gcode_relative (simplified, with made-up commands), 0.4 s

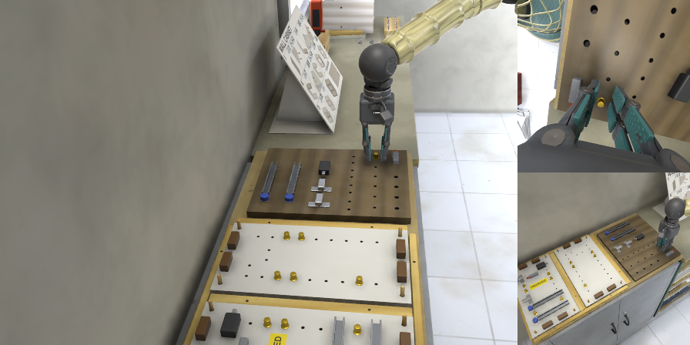R 591 -409 65, 0 -1 -100, 99 -14 0, 25. Base. Camera 770 837 777, 8 -85 -52, -100 -4 -9

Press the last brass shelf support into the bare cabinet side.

G91 G1 X0.1 Y-0.3 Z-8.9
